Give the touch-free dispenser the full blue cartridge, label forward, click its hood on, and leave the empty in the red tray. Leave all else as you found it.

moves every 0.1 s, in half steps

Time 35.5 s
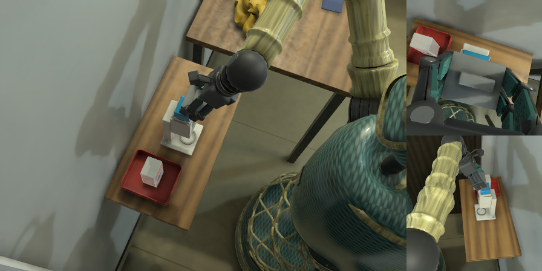C567 R508736374457589515535501594070e598667465

R460516518
R474524511498498505500
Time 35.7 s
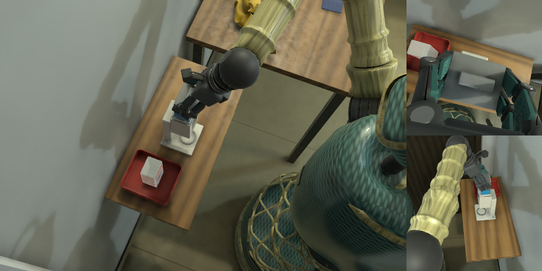C567 R503738377455588514535503594070e596669466

R488532504
R496534502
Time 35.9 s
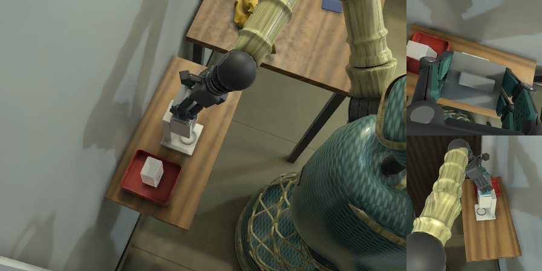C567 R502742377454588513534504594070e595670467

R503530501500500504500
R504524500499500507500
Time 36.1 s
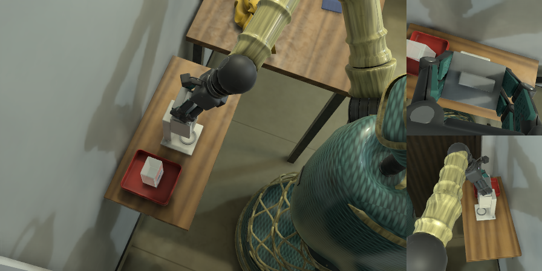C567 R502745377452587513534505594070e595671467

R504518500498500505500
R502512499
